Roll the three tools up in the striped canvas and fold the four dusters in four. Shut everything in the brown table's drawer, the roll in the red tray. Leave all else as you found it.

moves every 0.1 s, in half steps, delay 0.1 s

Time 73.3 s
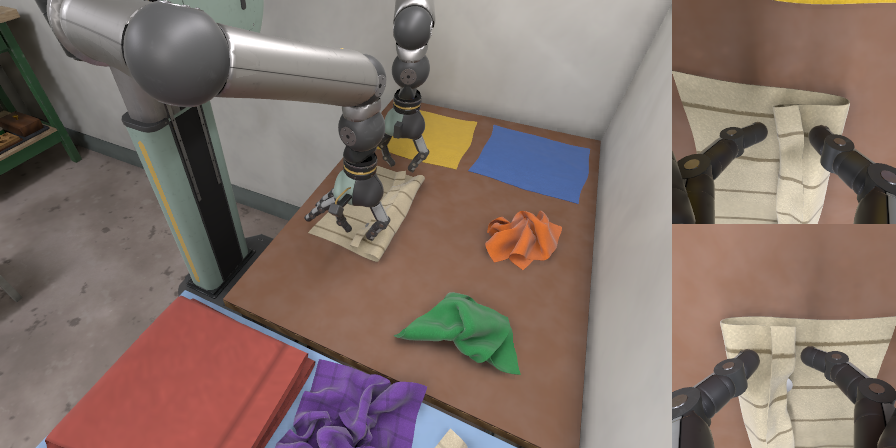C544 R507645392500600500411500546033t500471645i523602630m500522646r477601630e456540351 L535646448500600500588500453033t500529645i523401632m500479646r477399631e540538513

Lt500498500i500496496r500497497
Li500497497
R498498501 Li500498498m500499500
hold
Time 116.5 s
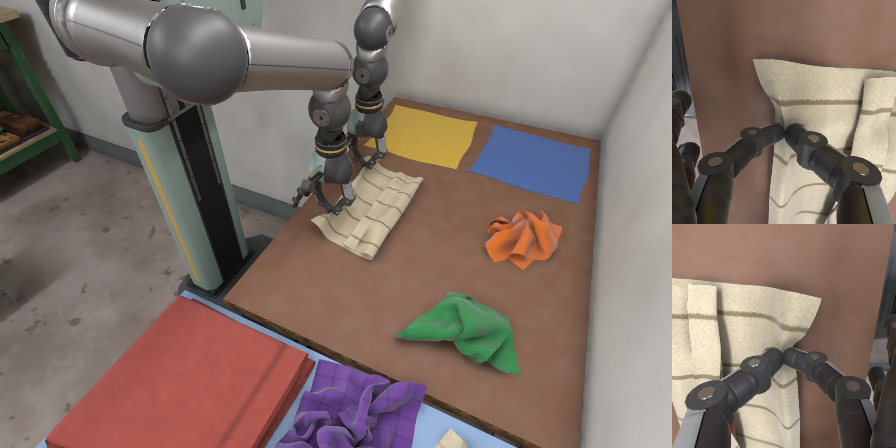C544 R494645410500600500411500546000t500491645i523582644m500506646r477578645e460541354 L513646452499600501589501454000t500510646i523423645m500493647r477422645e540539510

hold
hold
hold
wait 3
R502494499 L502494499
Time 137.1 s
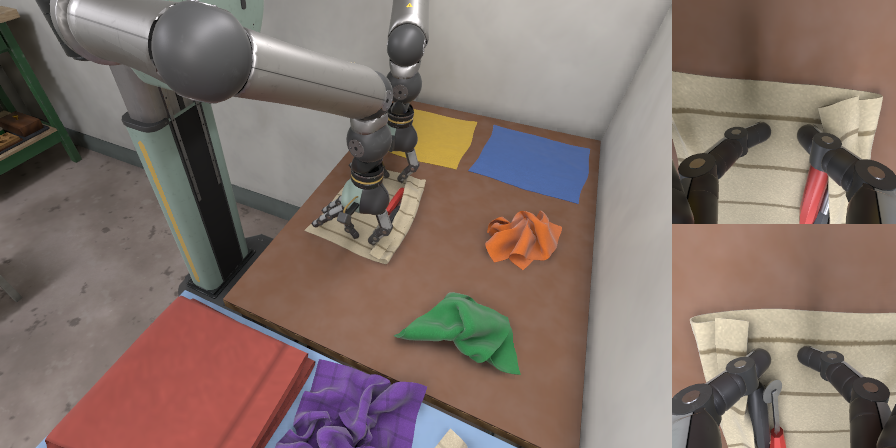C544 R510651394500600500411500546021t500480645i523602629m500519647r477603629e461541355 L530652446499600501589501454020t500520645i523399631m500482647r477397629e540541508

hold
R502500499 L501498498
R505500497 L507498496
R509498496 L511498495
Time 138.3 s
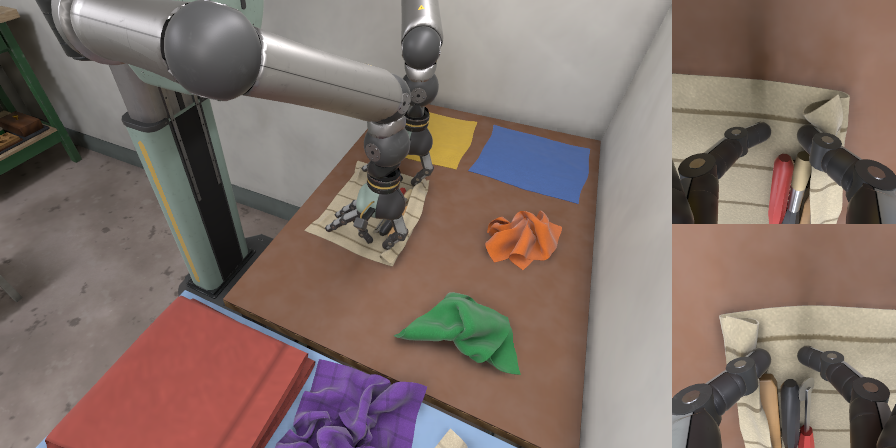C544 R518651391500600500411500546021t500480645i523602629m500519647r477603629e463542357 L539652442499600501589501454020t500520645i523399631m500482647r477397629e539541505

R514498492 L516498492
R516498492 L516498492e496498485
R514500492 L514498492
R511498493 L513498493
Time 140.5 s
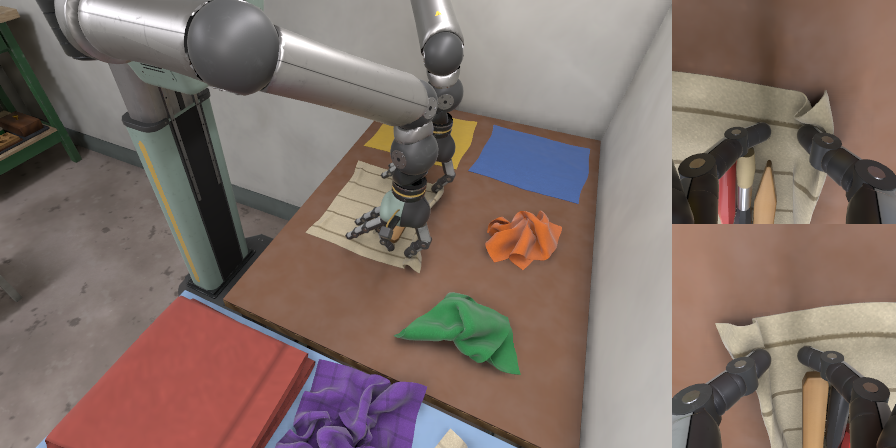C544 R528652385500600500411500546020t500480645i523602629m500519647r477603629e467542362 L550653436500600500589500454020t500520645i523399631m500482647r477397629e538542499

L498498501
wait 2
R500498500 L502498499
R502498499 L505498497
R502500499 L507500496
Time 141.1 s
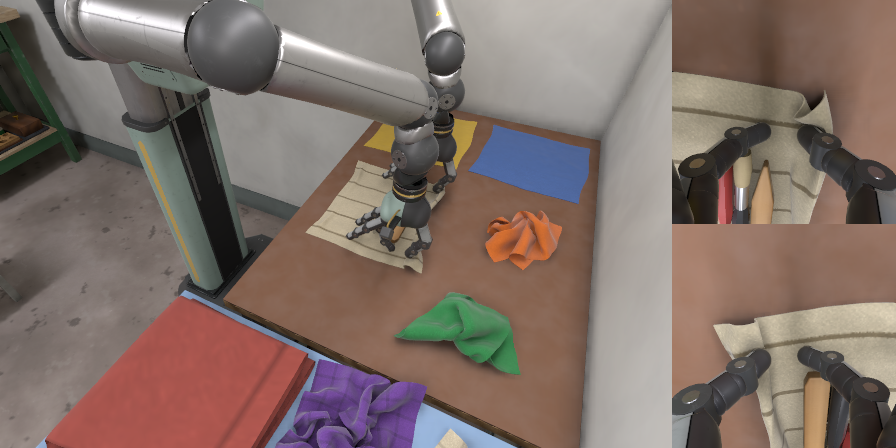C544 R529651385500600500411500546020t500480645i523602629m500519647r477603629e467542362 L551653435500600500589500454020t500520645i523399631m500482647r477397629e538542498

R503500497 L509500496
R503500497 L513498493
R506500498 L513498493
R505500497 L513500495
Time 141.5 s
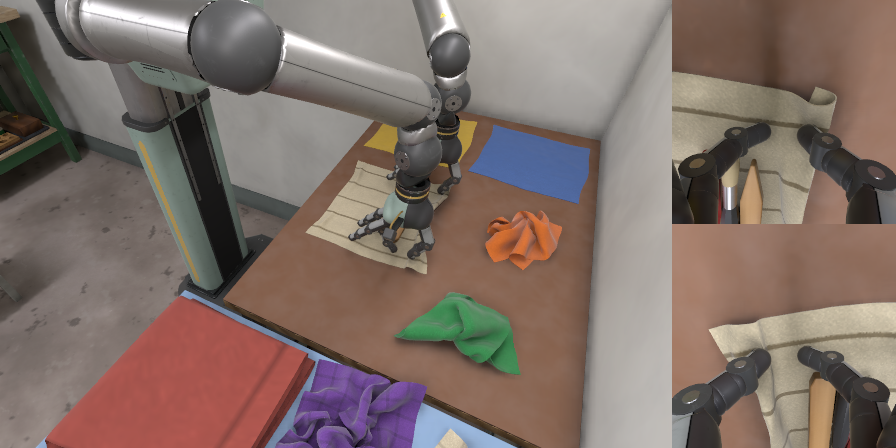C544 R530652384500600500411500546020t500480645i523602629m500519647r477603629e468543363 L553653434500600500589500454020t500520645i523399631m500482647r477397629e537543497

R507498496 L513500495
R507498496 L513498493
R507498496 L511498493
R509498496 L511496495
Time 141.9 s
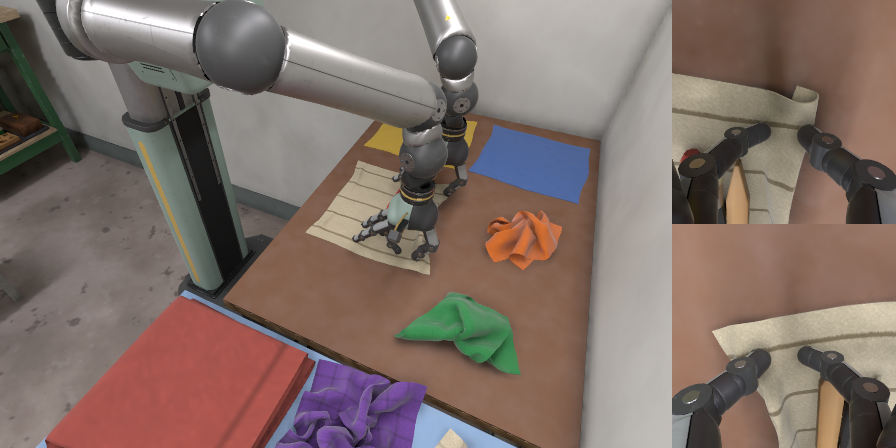C544 R532652383500600500411500546020t500480645i523602629m500519647r477603629e469543364 L557653432500600500589500454020t500520645i523399631m500482647r477397629e537543494

R511494495 L511494495
R509490496 L509490496
R507488496 L507488496
R507486496 L503486497
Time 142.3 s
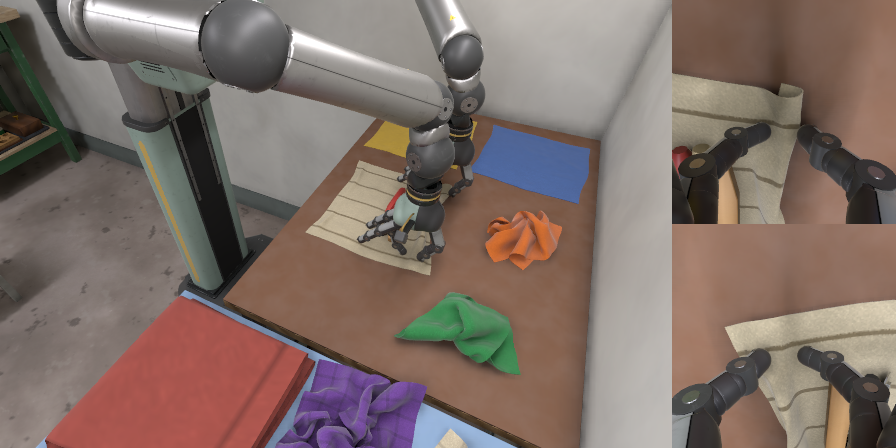C544 R534651382500600500411500546020t500480645i523602629m500519647r477603629e470543366 L559652431500600500589500454020t500520645i523399631m500482647r477397629e536543493

R505486497 L501486498
R504486499 L502488499
R504490499 L501490502
hold
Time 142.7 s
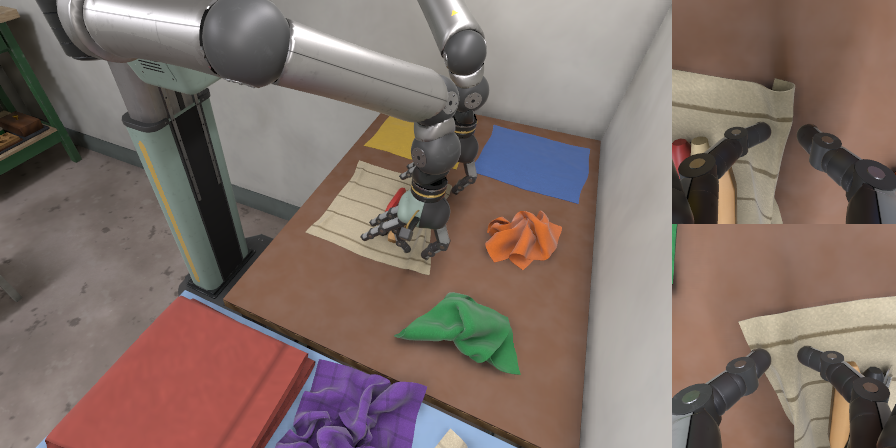C544 R536648381500600501411500546020t500480645i523602629m500519647r477603629e471542367 L560649430500600500589500454020t500520645i523399631m500482647r477397629e536542492

hold
hold
R489498505 L491498504
R480498509 L482500511
R472498513 L473500515
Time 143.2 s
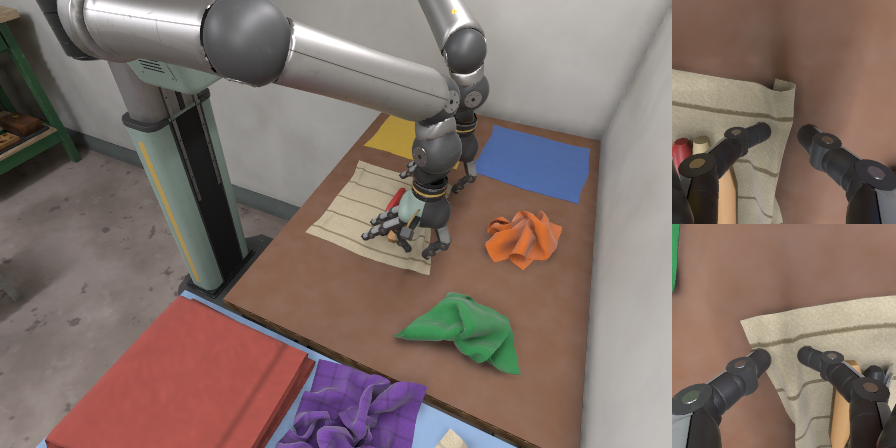C544 R536648382500600500411500546020t500480645i523602629m500519647r477603629e470542366 L560649431500600500589500454020t500520645i523399631m500482647r477397629e536542493

R467500517 L468502521
R465506517 L466506521
R468512519 L468510519
R474514513 L477512514
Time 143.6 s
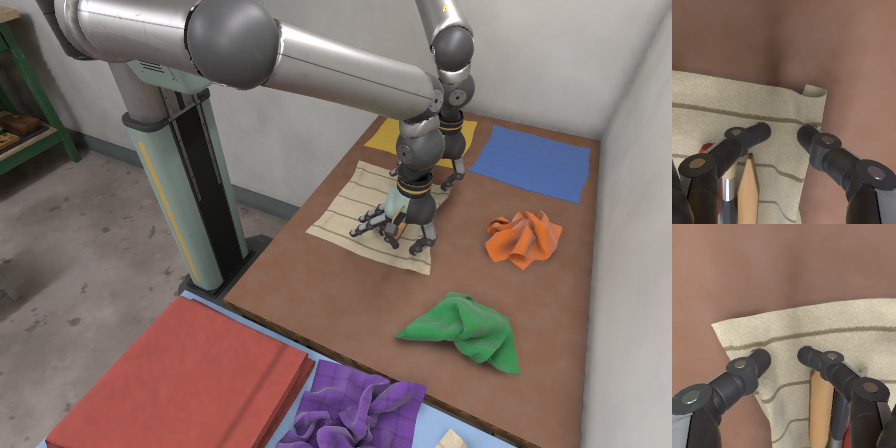C544 R529649385500600500411500546020t500480645i523602629m500519647r477603629e467541362 L554650434500600500589500454020t500520645i523399631m500482647r477397629e537541498

R482512509 L484512510
L491508506
hold
R498498501m500500499
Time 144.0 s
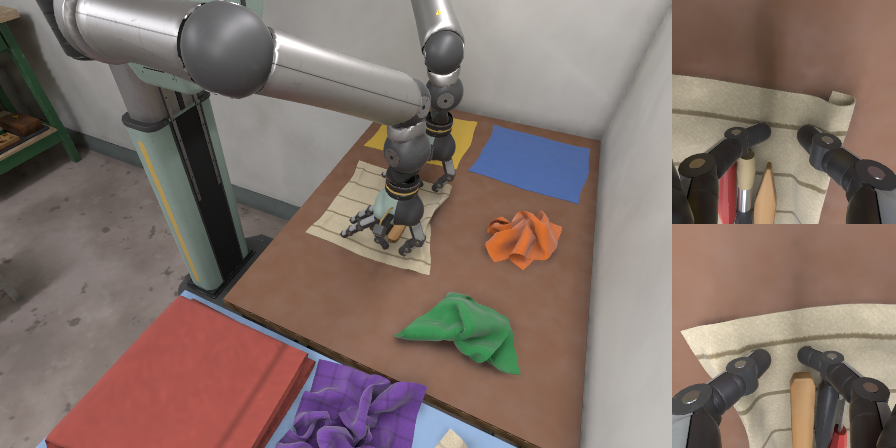C544 R526651387500600500411500546020t500480645i523602629m500519647r477603629e466543361 L550653436500600500589500454020t500520645i523399631m500482647r477397629e538543500

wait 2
R498500501
R498502501 L498500501
R499502502 L498502501
R499502502 L498502501
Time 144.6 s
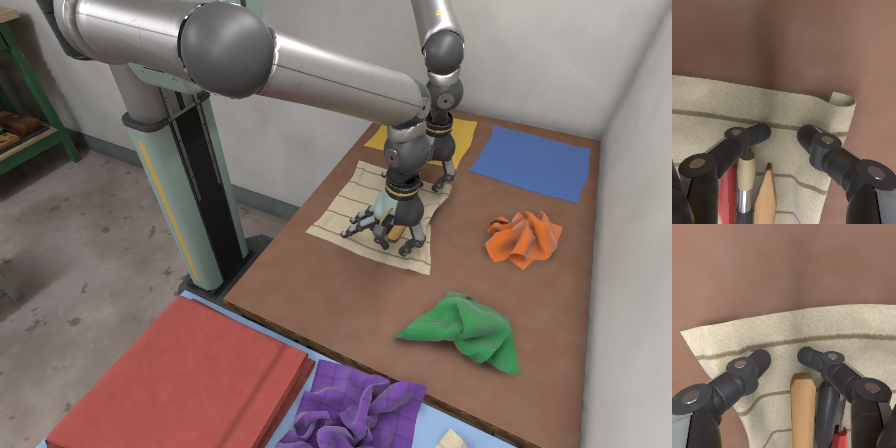C544 R526652387500600500411500546020t500480645i523602629m500518646r477603629e466543361 L550653436500600500589500454020t500520645i523399631m500482647r477397629e538543500

R498502501 L499502502
R496502501 L499502502
L498502501
R498502501 L498502501
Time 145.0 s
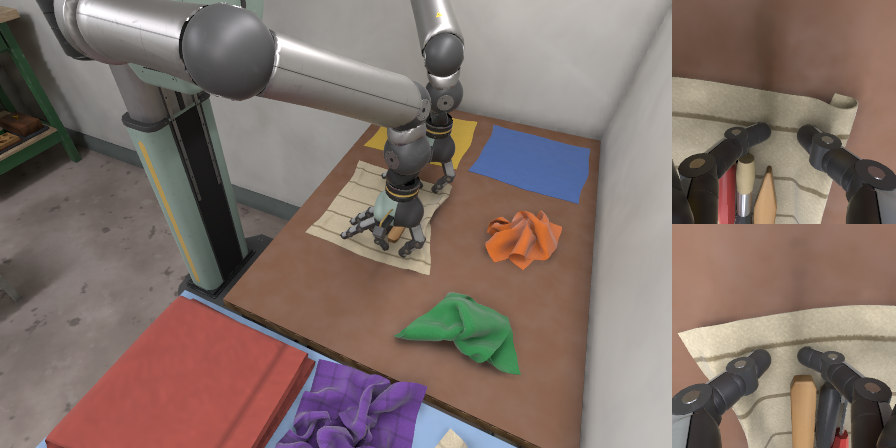C544 R526653387500600500411500546020t500480645i523602629m500518646r477603629e466543361 L550654437500600500589500454020t500520645i523399631m500482647r477397629e538543500

hold
hold
hold
R493500504 L493502504498502501500
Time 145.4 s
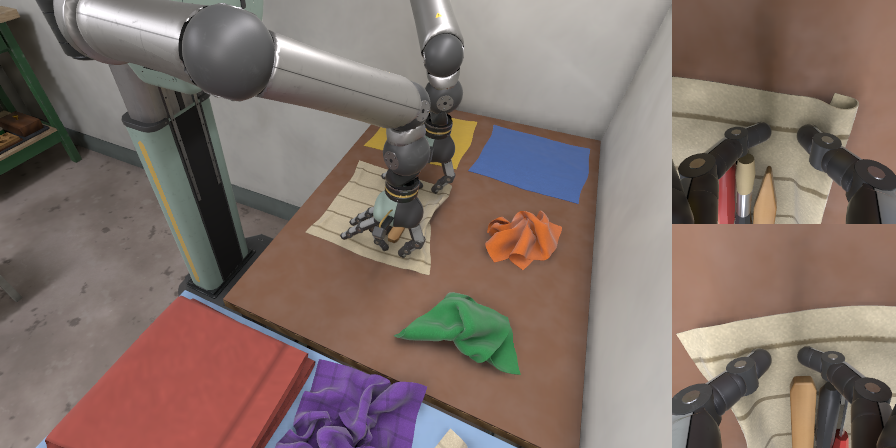C544 R526653387500600500411500546020t500481645i523602629m500518646r477603629e466543361 L550654436500600500589500454020t500520645i523399631m500482647r477397629e538543499

R489500507498502501500 L489502507t500500499
R487502507 L486502508m500499500
R486502508501500502500 L486502508
R485500506t500503499m500497499r500499501 L485500506
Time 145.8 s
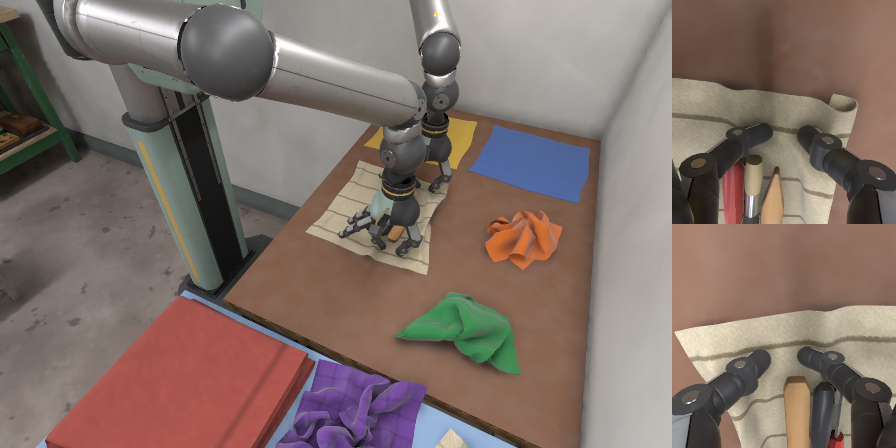C544 R524653388500600499411501547020t500480645i523602629m500518646r477603629e466543361 L548654437500600499589499454018t500520645i523399631m500484646r477397629e538543501

R485500506t500507498i500496503m500491497r500495504 L485500506m500497501
R486502508t500510497i500494505m500485495r500494505 L487502507
R486502508t500509497i500494505r500494505 L487502507m500497501
R487500505t500505499i500494505m500495499r500494505 L486502508m500496501
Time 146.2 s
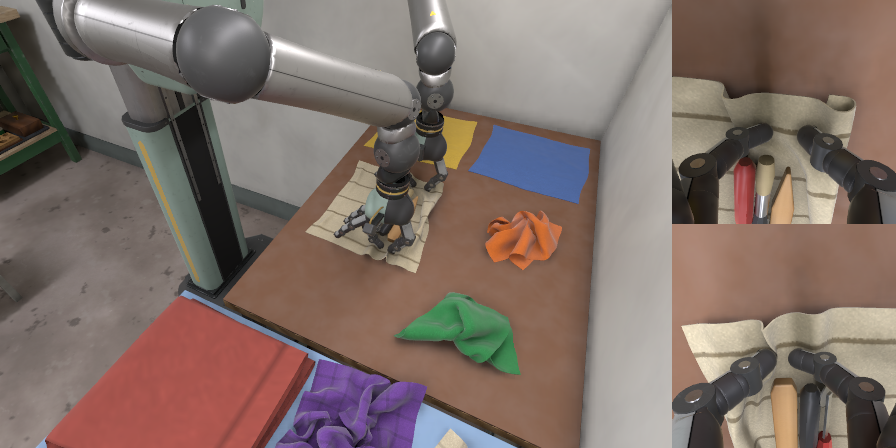C544 R521653389500600500411500546004t500486643i523599632m500508643r477598633e465543359 L546654439500600499589499454018t500520644i523399631m500484646r477397629e539543502

R487500505t500493503i500505496m500511505r500505496 L486502510
R487500507t500489503m500514505 L486502510t500500501
R486500508t500488503m500511503 L486502508m500496502
R486502508t500489503 L487502507t500498500i500499499m500502500
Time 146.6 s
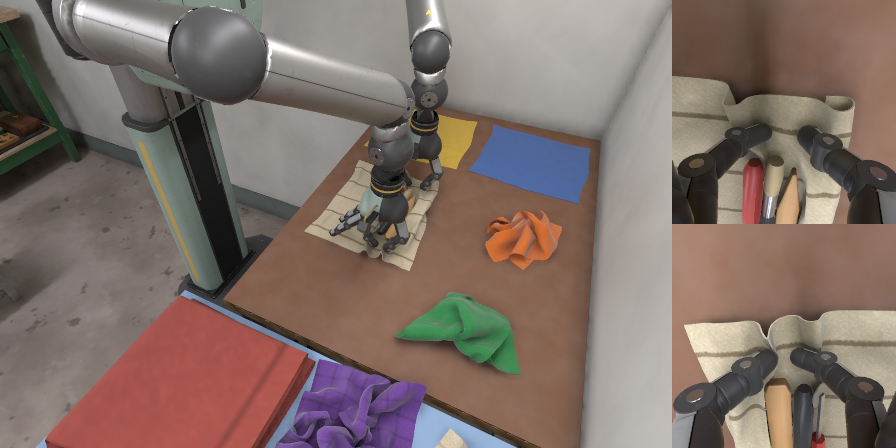C544 R519653390500600500411500546012t500484644i523601631m500514646r477601631e464543359 L543654440500600499589499454020t500520645i523399631m500483646r477397629e539543504

R487504505m500504501 L487502507t500494498i500501501m500510497r500503503
R487504505t500494502 L486502508t500492497i500505504m500513496r500507506
R487504507m500501501 L487502507t500494498i500507506m500508497r500508506
R491504504t500498501 Lt500498500m500501500r500507506
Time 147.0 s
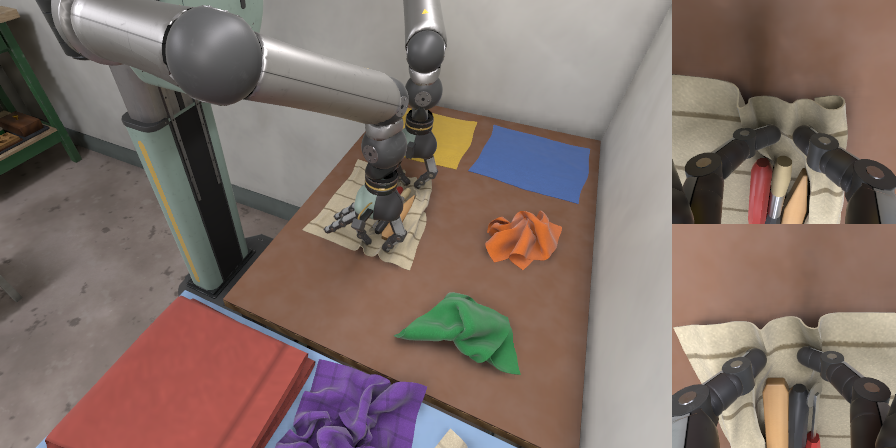C544 R517653391500600500411500546025t500476646i523602629m500518647r477602630e463543357 L541654441500600499589499454006t500515643i523402634m500492644r477401632e539543505

Rt500501500 L497500503i500504503m500497502r500506504
Rt500502500 Lt500501501i500501500m500496502r500505503
Rt500504500 Li500498499r500501501
Rt500505500 Lt500501501i500498498m500498501
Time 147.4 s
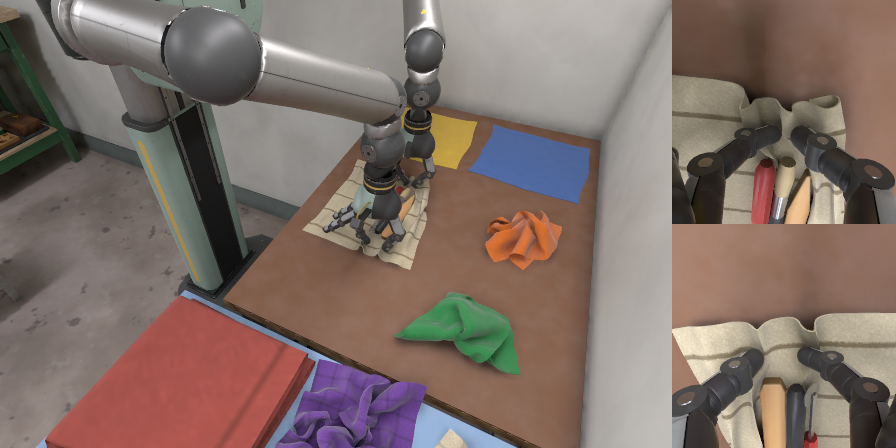C544 R516653392500600499411500546026t500475646i523602629m500518647r477602630e463543357 L540654441500600499589499454007t500514643i523407637m500490645r477409638e539543505

Rt500505499 Lm500498501r500497498
Rt500505499 Li500499499r500495496
Rt500505499 Li500497498m500498501r500495495
Li500497498
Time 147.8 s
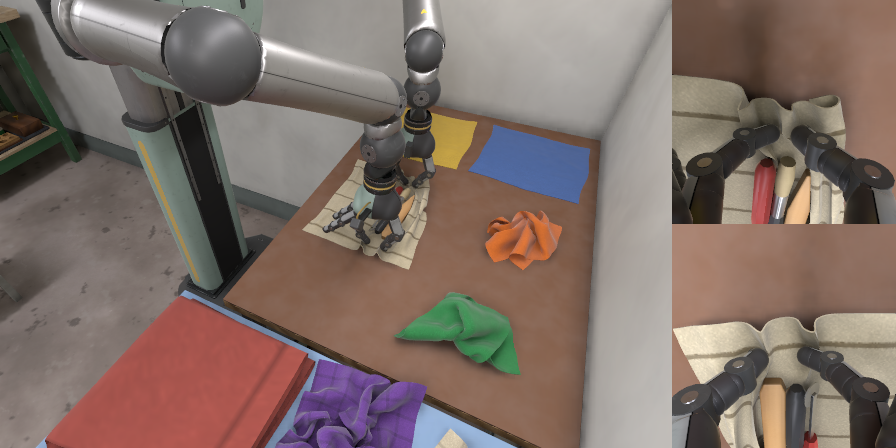C544 R516653392500600500411500546022t500479645i523602629m500518647r477602630e463543357 L540654441500600499589499454008t500515644i523405635m500489645r477406637e539543505

Li500497498r500494495
Lt500502501i500498498
hold
R502504499 L504502499502500501500i500499499
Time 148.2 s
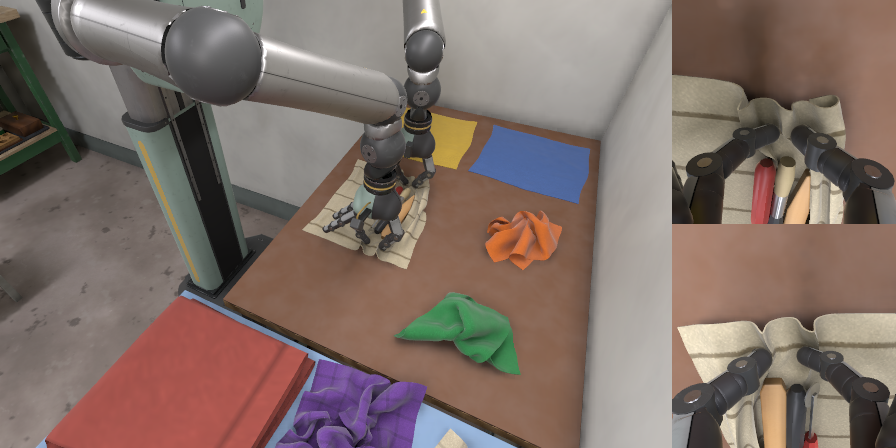C544 R516653392500600500411500546019t500481645i523602629m500518647r477602630e463543357 L540654441500600499589499454008t500515644i523402633m500489645r477403634e539543505

R507502496m500500499 L509502496i500498499r500496497
R511502493 L513502493
R514502492t500499500 L514502492
R514502492 L515502494
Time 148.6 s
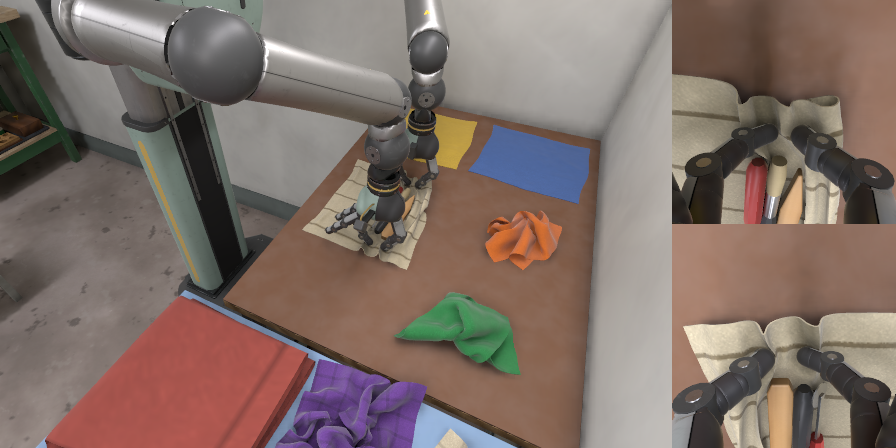C544 R518653391499600500411499546016t500484644i523602629m500518646r477602630e464543358 L542654440500600500589501454009t500515644i523400631m500488646r477400631e539543504

R513502493t500497501m500500501 L513502495i500500499
R513502495t500496501 L513502493i500499499
R514502492t500495501m500500501 L514502492i500499499
R514502492t500495501 L515502494
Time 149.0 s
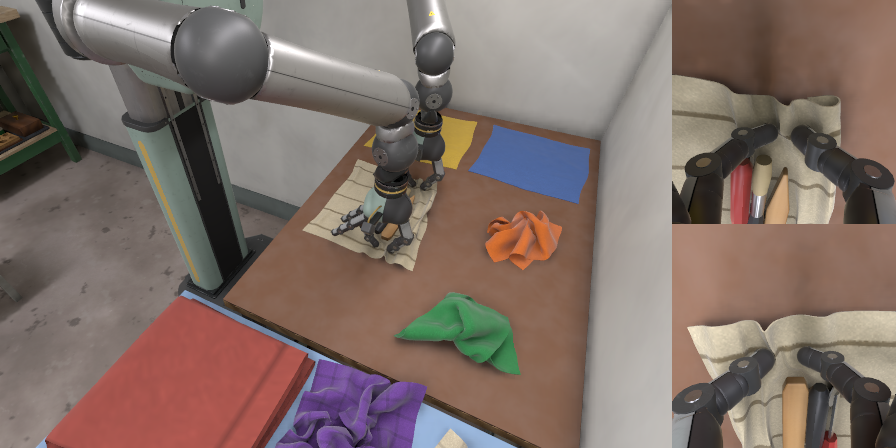C544 R521653389499600500411499546018t500483644i523602629m500518646r477602630e465544359 L545654439499600500589501454010t500515644i523400631m500488646r477399631e539544502

R514502492 L515502494
R513502493t500496501 L514502492
R514502492 L514502492
R514502492 L513502493
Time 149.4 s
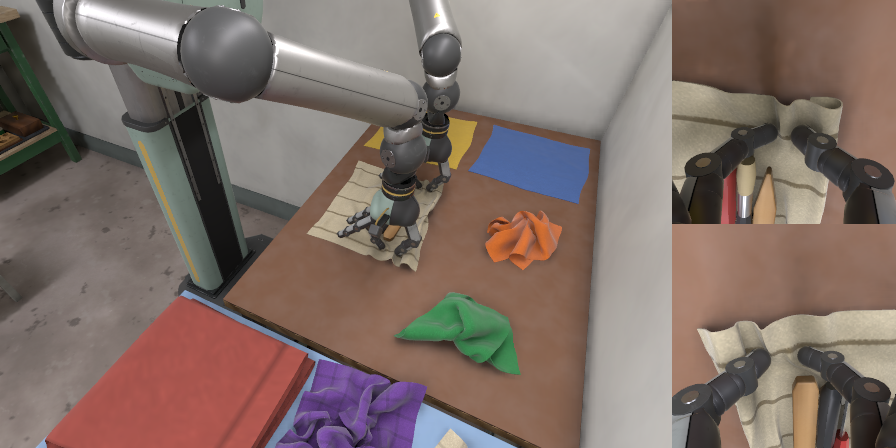C544 R524653387499600500411499546021t500480645i523602629m500519647r477602630e466544361 L549654437499600500589501454010t500515644i523399631m500487646r477399631e538544500

R513502493 L513502495
R507502496m500499500 L509502496
Rt500498501
R500502500
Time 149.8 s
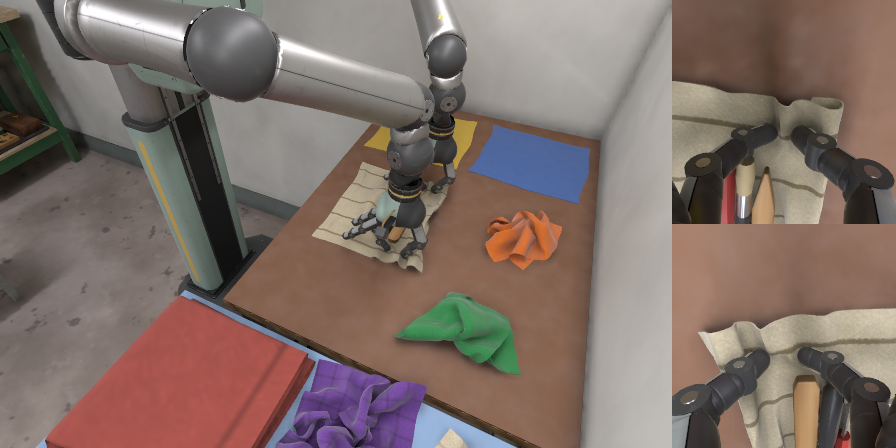C544 R526653386499600500411499546021t500480645i523602629m500518647r477602630e467544362 L551654436499600500589501454010t500515644i523399631m500487646r477399631e538544499

hold
Rt500500501m500499500
R500496500t500502499m500495498 L500494500t500503501m500497501
R501488498t500506498i500497502m500489496r500497502 L500488500t500507501i500499499m500493501r500499499
R503478497502498499500t500509497i500494505m500487495r500494505 L504478499499498498500t500509501i500498499m500491501
R508470498t500500501i500501499m500503501r500501499 L506470498m500492500
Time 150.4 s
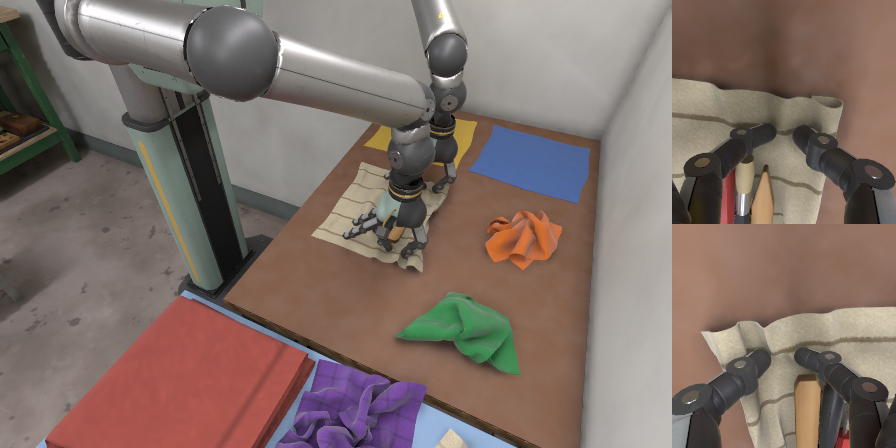C544 R527652386499600500411499546015t500481644i523602630m500514645r477602630e467544362 L551653436499600500589501454014t500517645i523399631m500485647r477399630e538544499

R515476494499500498500m500508503 L512474497r500499499
R518486491 L514486496
R511496493 Li500499499
Li500498498
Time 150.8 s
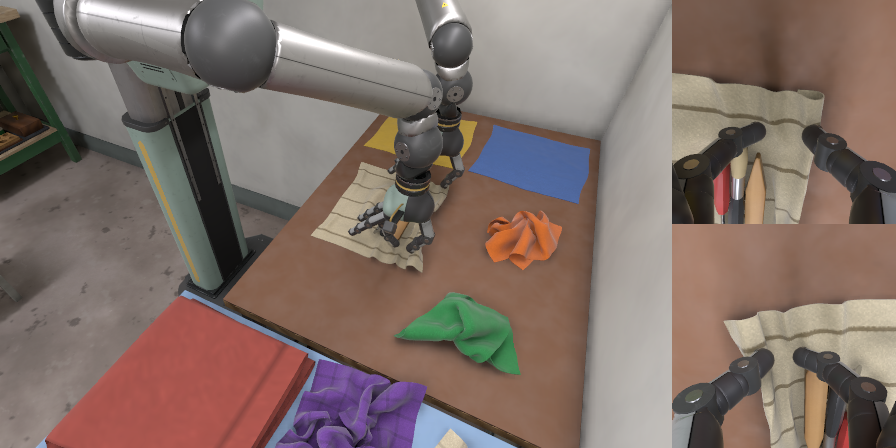C544 R530647384500600500411500546016t500482645i523602630m500516646r477602630e467542362 L554648435500600500589500454029t500524645i523399631m500478647r477398629e538541499

R498498501t500499500
Lt500499500
L497498505t500495500i500498498m500504500
R498500501 L498498509m500505500
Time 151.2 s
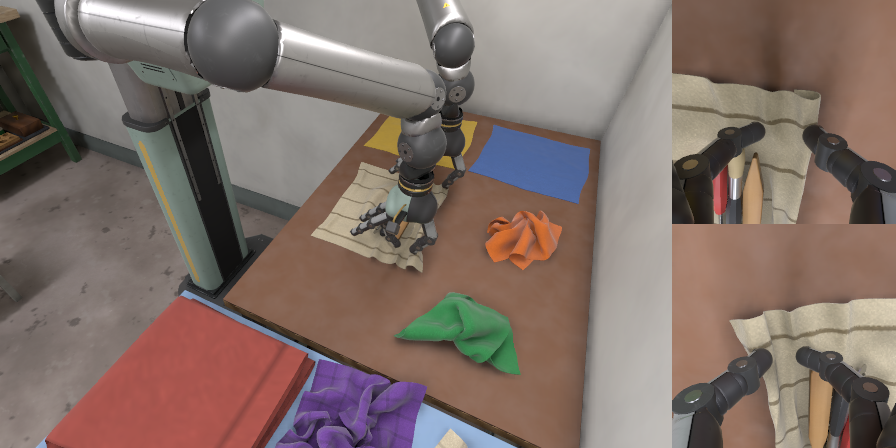C544 R531647384500600500411500546018t500481645i523602629m500517646r477602629e468542363 L554649435500600500589500454029t500524645i523399631m500477647r477398629e538541499

R498500501 L497500513t500498500m500502500
L495504520t500494498i500499499m500507498r500501501
L494508518t500499500i500498498m500502500r500499500
L493514514t500495498i500498498m500507498r500501501
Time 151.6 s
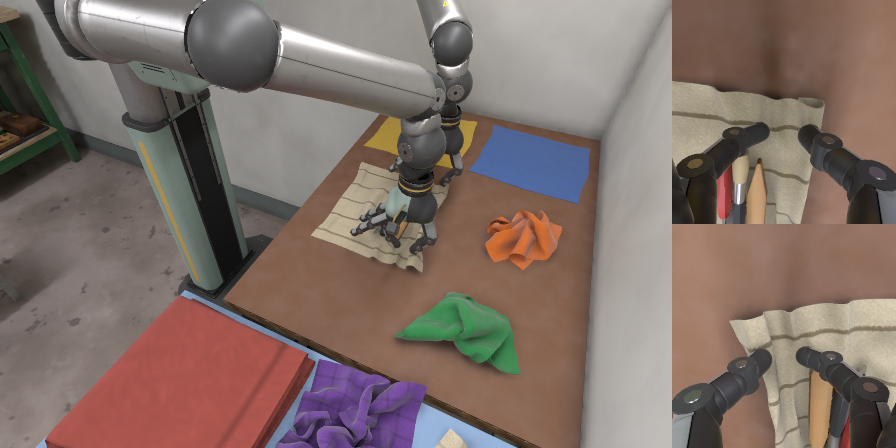C544 R531648384500600500411500546018t500481645i523602629m500517646r477602629e468542363 L554649437500600500589500454021t500520645i523400631m500481646r477398629e538541501

L496516507t500491497i500501501m500512496r500504504
L497512503t500501501i500496496m500498501r500501500
L498508501t500503501i500496496m500495502r500498498
Li500496496r500497497
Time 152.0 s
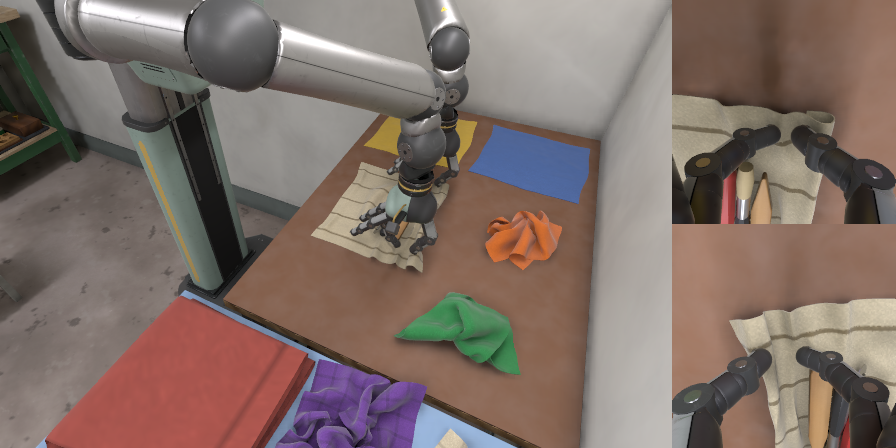C544 R531648384500600500411500546018t500481645i523602629m500517646r477602629e467542363 L553652439500600500589500454006t500514643i523401632m500490644r477401632e539543503

Li500497497
Li500497498
hold
Li500497497
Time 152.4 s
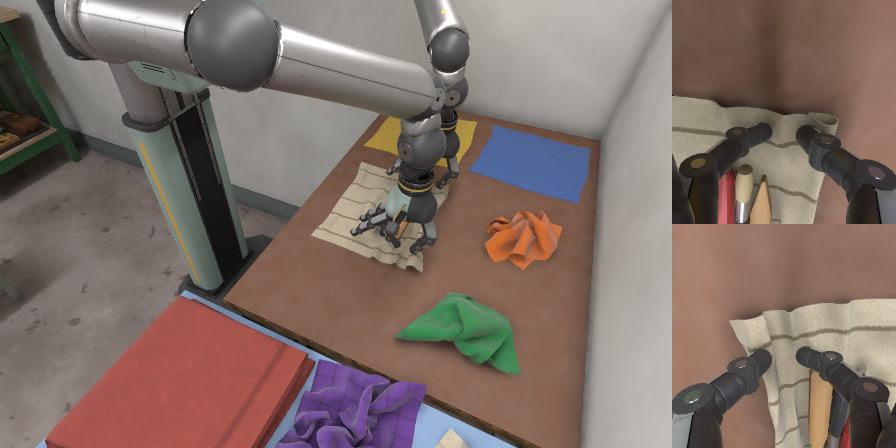C544 R531648384500600500411500546018t500481645i523602629m500517646r477602629e468542363 L553653439500600500589500454018t500519645i523400632m500483647r477398629e539543502

L499502502
L499504502
L496504501
L496502501
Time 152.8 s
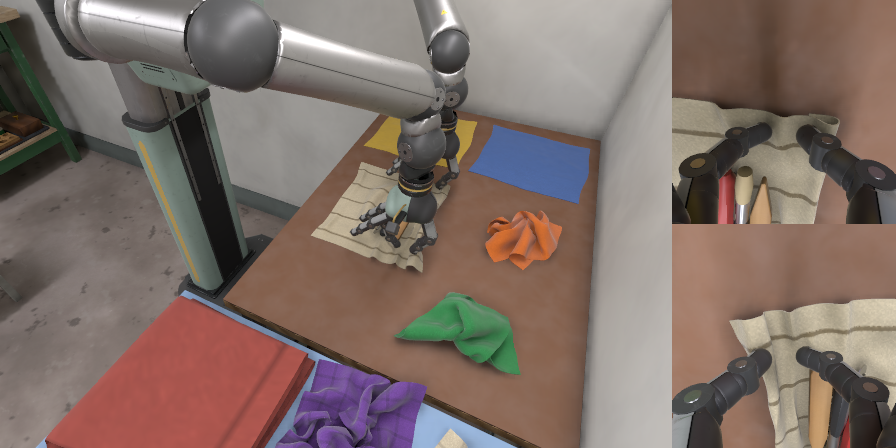C544 R531648384500600500411500546018t500481645i523602629m500517646r477602629e468542363 L553653439500600500589500454019t500519645i523398629m500483647r477398629e539544502

L498504501
hold
L498504501500502500500
Lt500501501
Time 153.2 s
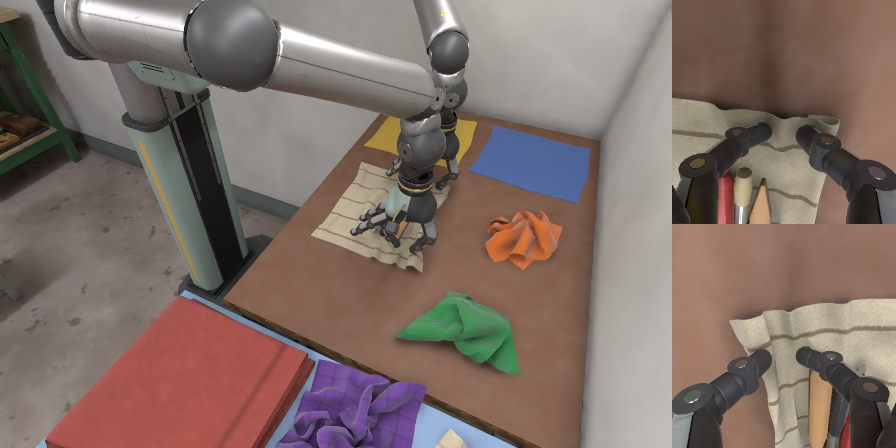C544 R531648384500600500411500546018t500481645i523602629m500517646r477602629e468542363 L553654439500600500589500454018t500519644i523397629m500483647r477398629e539544502

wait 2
L497504503t500499501m500502500
Lt500496500m500505500
hold
Lt500495500m500505500
